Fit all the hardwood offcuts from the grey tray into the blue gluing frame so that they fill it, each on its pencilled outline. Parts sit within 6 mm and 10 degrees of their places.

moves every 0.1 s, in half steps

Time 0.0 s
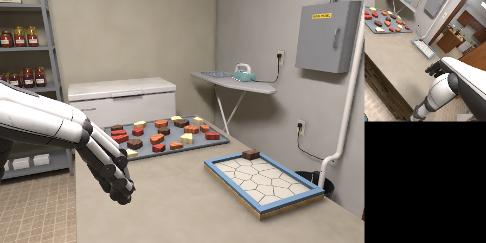C519 R456555325499600500578501563136t521485675i530648677m506649678r482650673l460647646e335472328

hold
Ri499500500m500497500
Ri497500500m500473498r500485502l500497502
Ri494500500m501438479r501441491l502469509
Ri493500499m502425446r502417458l509424494
Rm503447440r503432425l510415454
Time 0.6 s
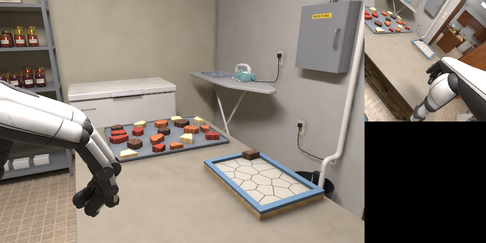C519 R456555325499600500578501563109t521484675i524647677m507583652r483586659l464606654e335472328

Rm502479459r502471436l506448436
Rm501496485r501495468l501487452
R500500500m500499491r501500493l500502483
Rr501500497l501501496
Rl501500497 B501501500
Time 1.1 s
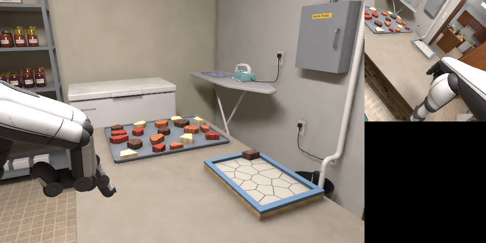C519 R456555325499600500578501563097t521484675i522643678m509562607r486557595l469554589e336472328

Rl501500497 B502505500
B504511500
Rl500501498 B507517500
B510523500
B512528500
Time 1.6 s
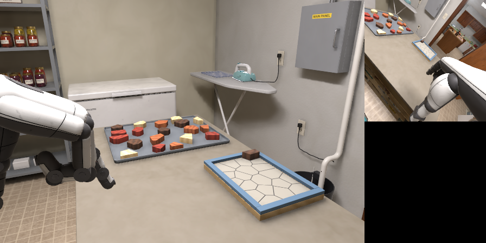C519 R454555331499600500578500563097t521484675i522643678m509562606r486557593l470555585e334472335

B513532500
B515537500
B517542500
B520546500
B521549500
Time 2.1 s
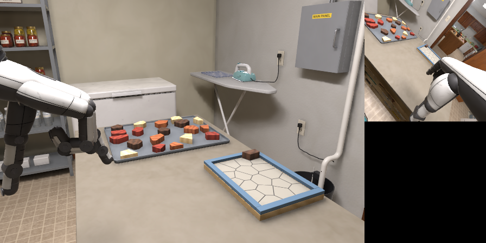C519 R448555352499600500578500563097t521484675i522643678m509562606r486557593l470555585e327472357

B522553500
B524557500
B525559500
B526563500
B527565500
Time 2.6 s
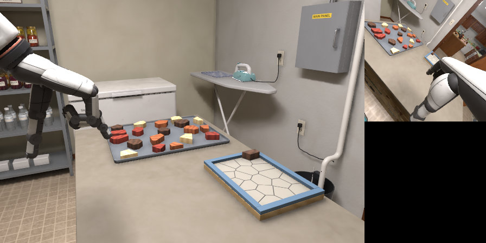C519 R438555387499600500578501563097t521484675i522643678m509562606r486557593l470555585e318472390

B528566500
B528567500
B528568500
B529569499
B529568499
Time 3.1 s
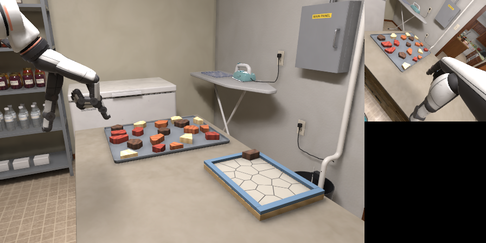C519 R428555422499600500578501563097t521484675i522643678m509562606r486557593l470555585e307472428

B528567500
B527565500
B526563500
B526562500
B525560500
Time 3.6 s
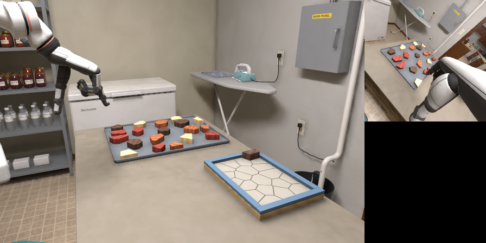C519 R416555462499600500578501563097t521484675i522643678m509562606r486557593l470555585e296472465

B523557500
B522552500
B521549500
B519546500
B517541500
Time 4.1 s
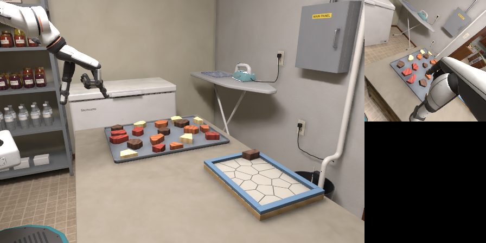C519 R408555492499600500578501563097t521484675i522643678m509562606r486557593l470555585e288472494

B515536500
B513531500
B511526500
B509521500
B507516500
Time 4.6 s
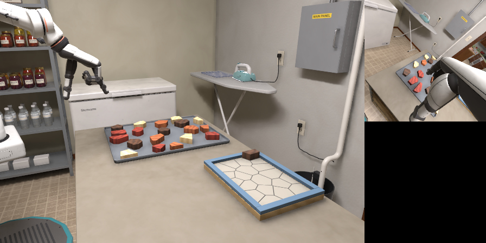C519 R403555509499600500578501563097t521484675i522643678m509562606r486557593l470555585e283472511

B504511500
hold
hold
hold
hold
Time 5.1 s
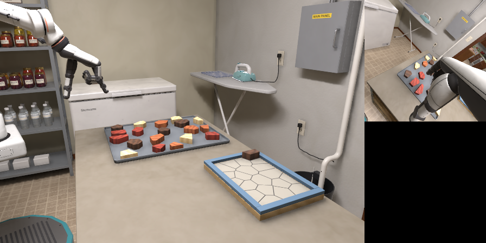C519 R402555512499600500578501563097t521484675i522643678m509562606r486557593l470555585e282472514

hold
R500496500
R500488500e500488500
R498472501e500472500
R498458501e498460501
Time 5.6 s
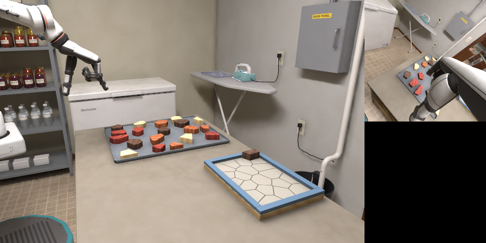C519 R402551512499600500578501563097t521484675i522643678m509562606r486557593l470555585e282469514

R500448500e498458501
R500448500e498458501
R499456498e500458500
R497460499e500458500
R498460501e500458500
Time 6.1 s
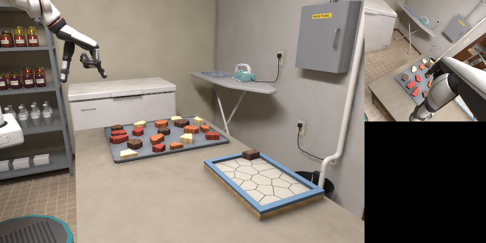C519 R402539512499600500578501563097t521484675i522643678m509562606r486557593l470555585e282458514

R500458500e500458500
R500458500e502458499
R500466500e502458499
R498482501e502470499
hold
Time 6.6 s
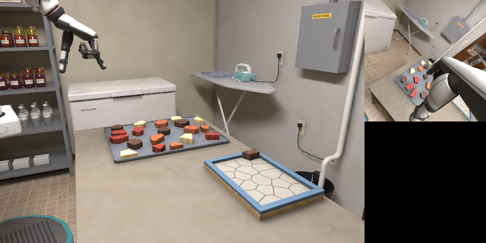C519 R402530512499600500578501563097t521484675i522643678m509562606r486557593l470555585e282447514

hold
hold
R500496500
hold
B500498499
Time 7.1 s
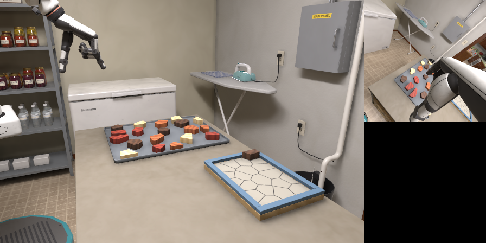C519 R402530512499600500578501563097t521484675i522643678m509562606r486557593l470555585e282447514

B500491497
B500481493
B500472490
B500464487
B500456484
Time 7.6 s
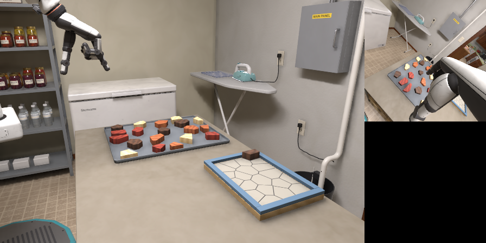C519 R411530496499600500580501560097t521484675i522643678m509562606r486557593l470555585e289447505

B500450482
B500443479
B500438477
B500434476
B499432476
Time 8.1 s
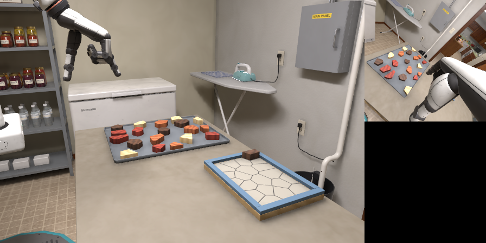C519 R428530463499600500584501554097t521484675i522643678m509562606r486557593l470555585e308447478

B499431475
B499430474
B500433475
B500435476
B499439478
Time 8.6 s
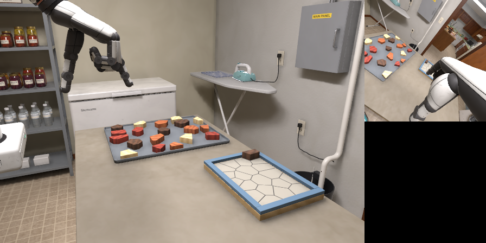C519 R447530415499600500589501545097t521484675i522643678m509562606r486557593l470555585e328447446

B499444480
B500450482
B500457484
B500464487
B500473490
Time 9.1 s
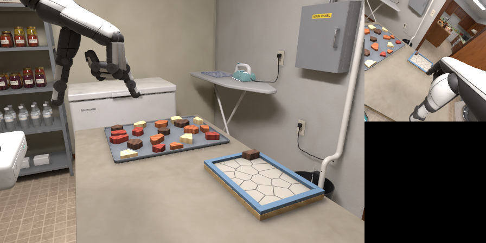C519 R456530385499600501592501539097t521484675i522643678m509562606r486557593l470555585e340447422

B500482493
B500491497
hold
hold
hold
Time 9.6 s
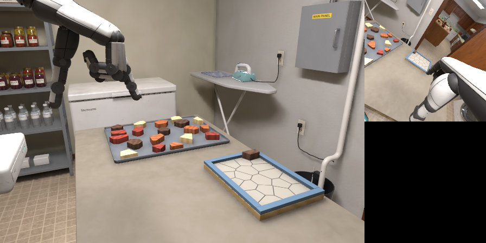C519 R457530381499600501592501539097t521484675i522643678m509562606r486557593l470555585e342447417

hold
R505506518500496500500t500504501i500498500
R513514536497492499500t500509501i500492500
R522522556496488497500t500514501i500492499
R528528571496484497500t500513500i500493498
